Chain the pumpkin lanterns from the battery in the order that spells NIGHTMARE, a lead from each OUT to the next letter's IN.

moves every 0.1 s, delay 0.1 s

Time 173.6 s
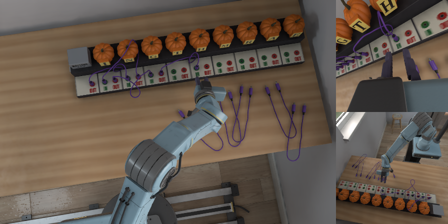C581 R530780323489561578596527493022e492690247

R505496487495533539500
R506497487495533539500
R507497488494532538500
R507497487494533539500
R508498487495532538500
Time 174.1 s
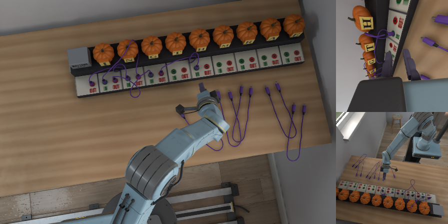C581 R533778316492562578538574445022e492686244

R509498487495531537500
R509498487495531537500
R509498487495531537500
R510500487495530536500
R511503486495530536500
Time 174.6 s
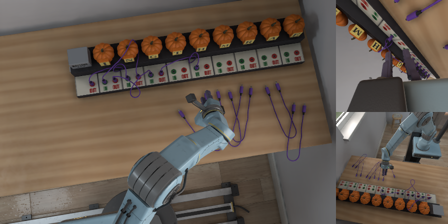C581 R537776309493564577450564442022e495683240

R510509486495530535500
R508516487495528533500
R506521490496523527500
R505523493497517520500
R503525496498511513500
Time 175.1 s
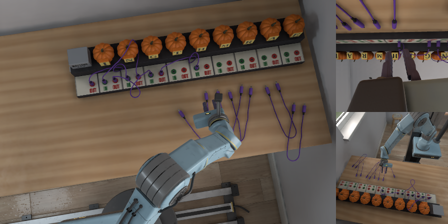C581 R542782302493566574403514479022e499686240

R502520498499506507500
R500514499
R500508499
hold
R500500500
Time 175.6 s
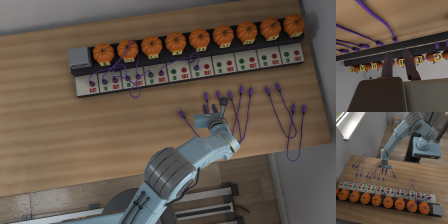C581 R543792301492567574401500490022e503692243

hold
hold
R500501502
R499502505
R498505510500499500500
R498508513
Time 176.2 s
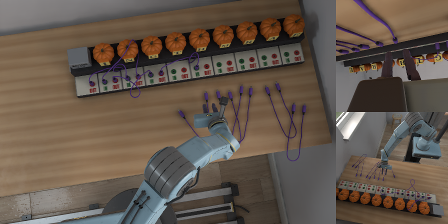C581 R543792302492567574401500490022e503693244

R499511515500499500500
R498512515
R498513515
R498512513
R499508509
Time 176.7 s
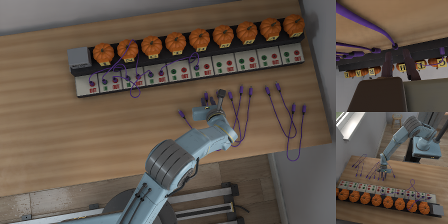C581 R542798310491567574401500488022e503699249

R500504505
R500503502
R500504501
hold
hold
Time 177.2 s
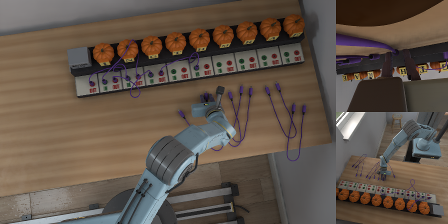C581 R542801313491567574401500488022e503702251

R500500500500500500478
hold
hold
hold
hold
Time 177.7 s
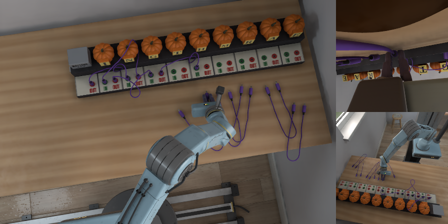C581 R541801313491567574401500488012e503702251

hold
hold
hold
R500497500
R500493499
R500484499
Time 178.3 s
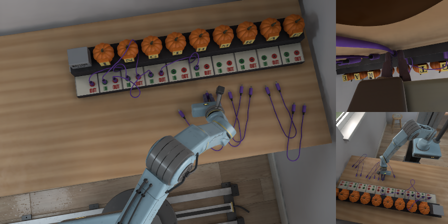C581 R542800313491567574401500488011e503702251

R500476500500499500500
R499472500500498498500
R499471500500496496500
R497471501501491491500
R494472501502485485500
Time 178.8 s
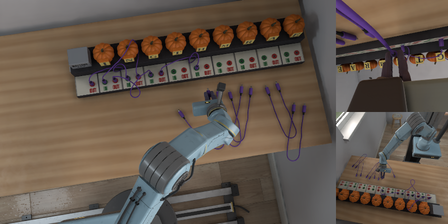C581 R541787312491567574401505483011e500693246

R488479500503478479500
R484487500504473474500
R481494500505469470500
R478497499505466467500
R478499498505465465500
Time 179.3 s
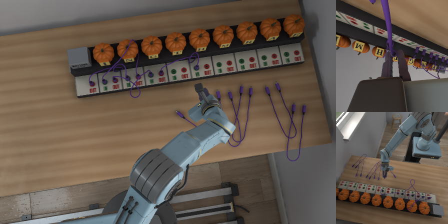C581 R533779312487567573432548444011e495686242

R477499498506464464500
R478499497506464465500
R478500497505465465500
R479501496505465464500
R480501496505464464500
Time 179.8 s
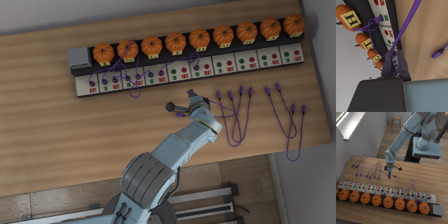C581 R521778311485570570519572433011e491681240

R482501497505465466500
R483501497505466466500
R484502497505466466500
R488502499505467467500
R491503506505470470500
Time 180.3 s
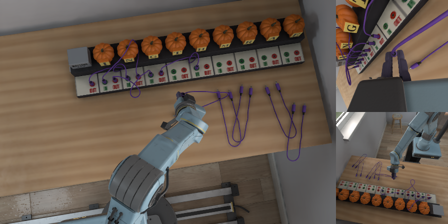C581 R512779309486573567589539476011e485678239

R493504515504474474500
R494506523503481481500
R495507528502487487500
R496507531501493493500
R495507531501497497500
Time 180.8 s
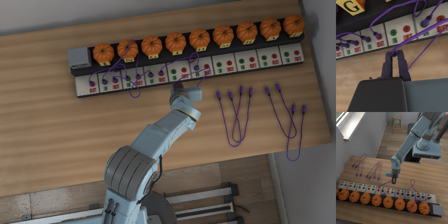C581 R509782320489574566599502514011e481682244

R495506530501499498500
R496505527500500499500
R497504520
R499503511
R500500504
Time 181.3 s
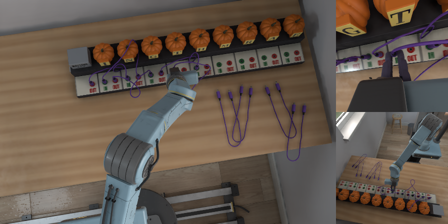C581 R506785334489574566599500516011e479690252

hold
hold
R500501500
R500502501
R501506501
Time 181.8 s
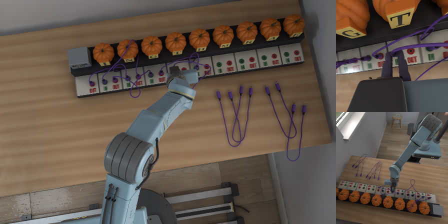C581 R506785334489574566599500516011e479690252

R501509500
R501511500
R500511500
R500512500
R500512500
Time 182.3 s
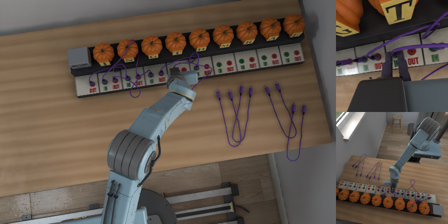C581 R507790335489574566599500516011e480693254

R500511500
R500512500
R500511500
R500508500
R500506501
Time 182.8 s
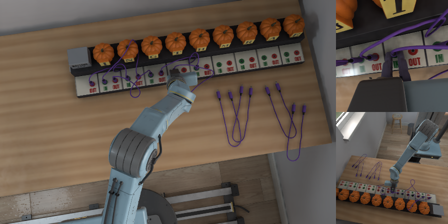C581 R507793335489573567599500516011e481696256

R500503501
hold
R500502500
hold
hold
R500502500500500500514
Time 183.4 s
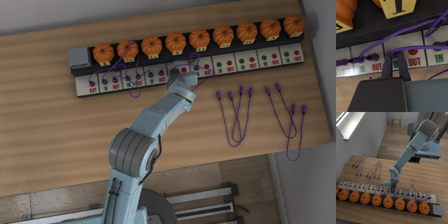C581 R507793335489574567599500516011e481695255

R499501500500500500511
hold
R499499500
R499497498
R499494496
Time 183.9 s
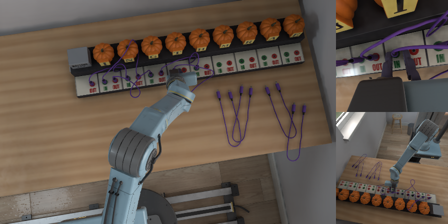C581 R506793334489574567599500516022e480695256

R501487491
R502481486499500501500
R502478483495503506500
R502478484491506512500
R501482485486508516500e488492496
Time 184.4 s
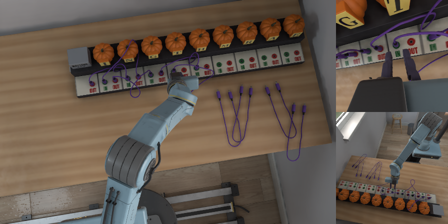C581 R507785328487576564599507512022e480688250

R500485487482508518500e484500504
R498488488481508518500
R499490488478508518508
R498492490473508518500
R497495493469508518515e513523514
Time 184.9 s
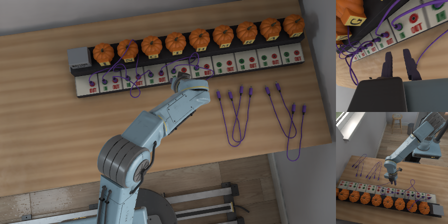C581 R506777321468587538592539489026e476688251

R498497493467509514500e515528516
R498499493465508509500e514533519
R496501495465508506509e516535518
R498505496467509502500
R498508496469509498500
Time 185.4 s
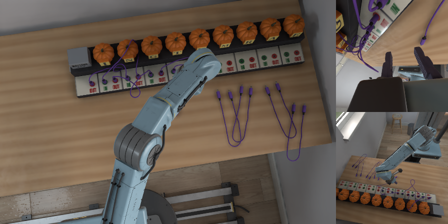C581 R505776317454588490578536449047e483702259

R496511498470509497508
R497514498473509497500
R499515499479508497507
R498512500488505498500
R499508500
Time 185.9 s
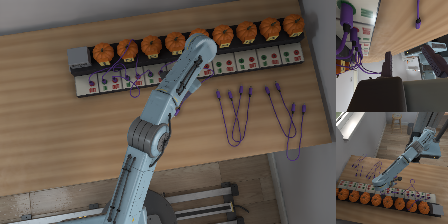C581 R504782316454579458569502428060e488725267

R500504499499500500500
hold
hold
hold
R501502494499498501487
R503505486498495502475
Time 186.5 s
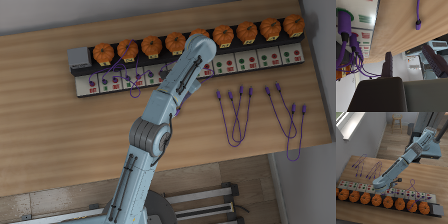C581 R504783316454578457569500427060e489728268

R506511475497491503500
R508516467496488504469
R508519464495488504500
R507520468495489503494
R505521479497492502500
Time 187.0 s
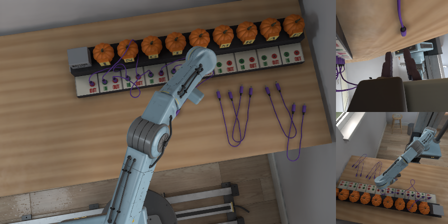C581 R507790302458572445580500439023e488723267

R503522490
R501518497
R501513500
R500508501
R500505500
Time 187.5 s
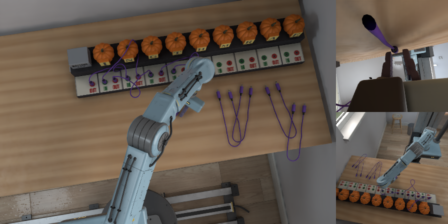C581 R509800297460570440584500445021e488726268

R500503500
R500503500
hold
R500503500500500500490
R500503500500500500478
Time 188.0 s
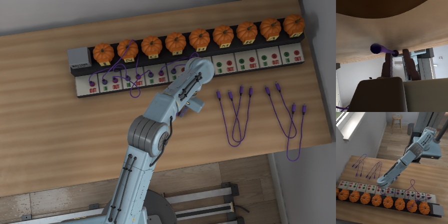C581 R509801297461570440584500445022e488727268

hold
hold
hold
hold
hold
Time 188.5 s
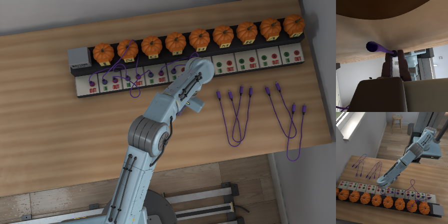C581 R509801297460570440584500445011e488727268

hold
R500500500
R500495500
R500485500
R500476501501499500500
R501471502504498499500
R503470503509497498500
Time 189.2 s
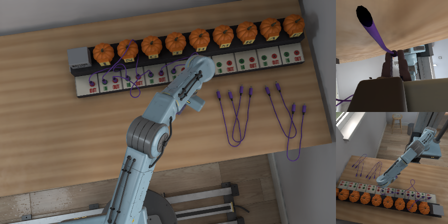C581 R509794297461571441584501446011e488723267

R508471510518494496500
R515472521526490494500
R522478532533488493500
R527487539537487492500
R529494542538487492500
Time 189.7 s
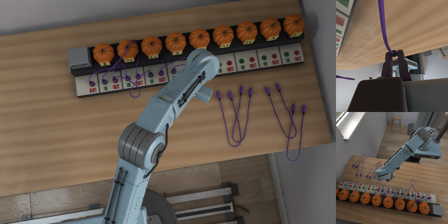C581 R516780307476593472592513464011e485705260

R529498543537487492500
R529500544537487492500
R530501544539487492500
R528501540538488492500
R524501534535489493500
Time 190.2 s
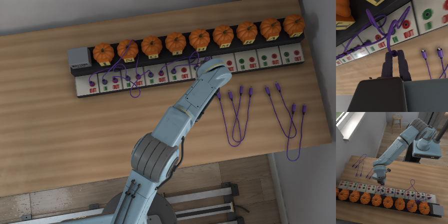C581 R532780331489593535599512499011e494698253

R516503524529490494500
R510507514523492495500e540509480
R504509506515496497500e529509485
R501511502508498499500
R500510500
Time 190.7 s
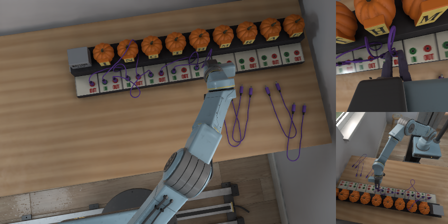C581 R538782340489572568599500515011e513701243

R499508500
R499504500
hold
hold
R500501500
R500503500
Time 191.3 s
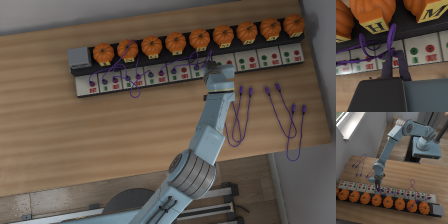C581 R538785339489572569599500516011e516703243

R501506501
R501508501
R501511500
R500512499
R500512500
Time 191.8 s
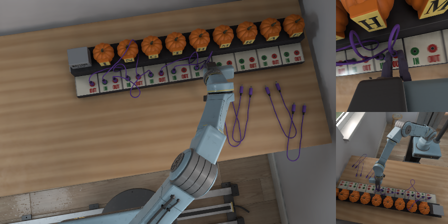C581 R538789340489572569599500516011e517706243

R500512500
R500512500
R501513500
R500512500
hold
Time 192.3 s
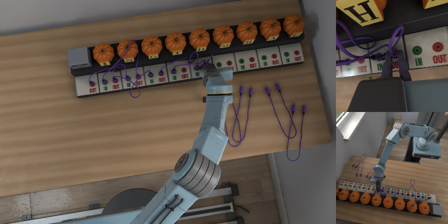C581 R538794340489571569599500516011e520709243

R501506500
R501503500
hold
hold
R500501500500500500514
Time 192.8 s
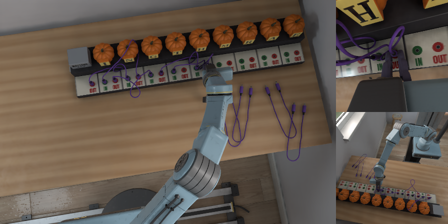C581 R538793340489571569599500516011e520709243

R500500500500500500510
R499500500
R498499500
R498497498
R500494495
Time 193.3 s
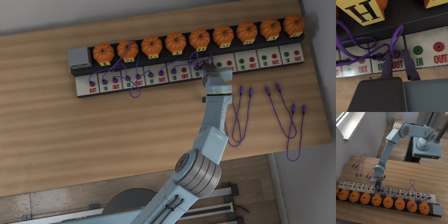C581 R538793339489571569599500516021e520709243

R502489490
R502483486
R502479483500502502500
R502479483500504504500
R504479483500508509500
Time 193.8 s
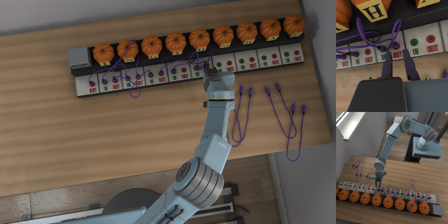C581 R538785333489571569599502514021e520701237

R505481484500513515500
R508487486500520521500
R509493489500525527500
R512496491500529532500
R514497491500532534500
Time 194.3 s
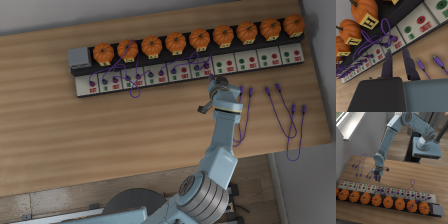C581 R542778325488566574590538480021e522694229

R517497490499534536500e500496496
R518497490500535537500
R518497491500535537500
R520498490500534537500
R521497489500534537500
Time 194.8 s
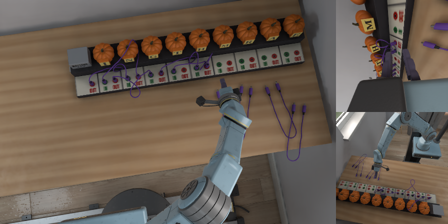C581 R552776320495560580518579442021e523692226

R521498489500534537500
R520498489499534536500
R520499489499533535500
R520500489500531533500
R520501489500530532500
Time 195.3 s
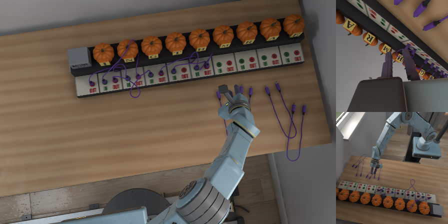C581 R563775314506560580434562458021e521691226

R519504489500529531500
R518511489500528530500
R516518490499526528500
R512523493499521522500
R508524495500516516500
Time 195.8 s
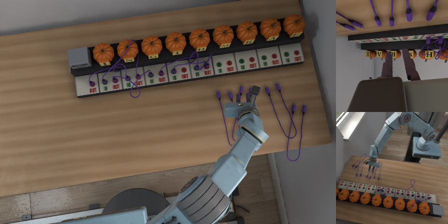C581 R572781308511566575401514502021e522693228

R506525496500511511500
R503521497500506506500
R501514499
R500508500
hold
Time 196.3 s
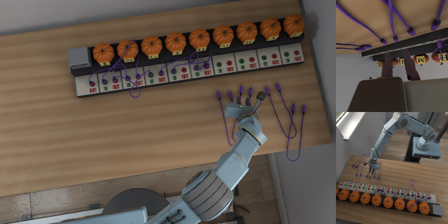C581 R574791307512567573401500516021e525699231

hold
hold
R500501502500499500500
R500502504
R501506509500498500500
R501509513500497500500
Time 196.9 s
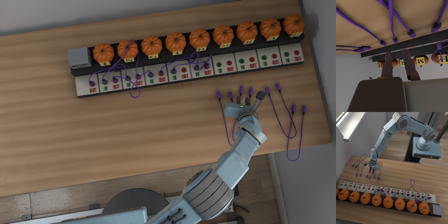C581 R574792308511567573401500515021e526701231

R502512515
R502512515501499500500
R501512514
R501511513
R501508509
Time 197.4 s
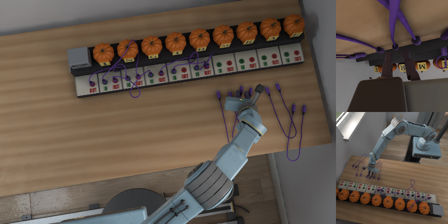C581 R575798315509567574401500512021e527709236

R501505505
R501503502
R500503501
hold
R500501500
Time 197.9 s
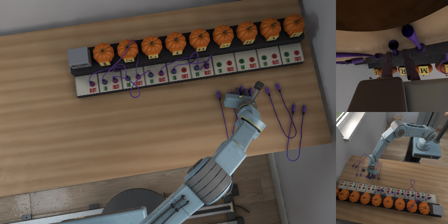C581 R575801318509567574401500512021e527713238

R500501500499500500478
hold
hold
hold
hold
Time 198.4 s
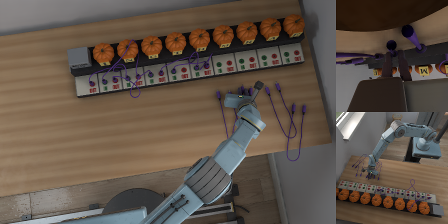C581 R575801318509567574401500512012e527713239

hold
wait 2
R500499500
R499496499
R497492497500498500500
R495490494501497500500
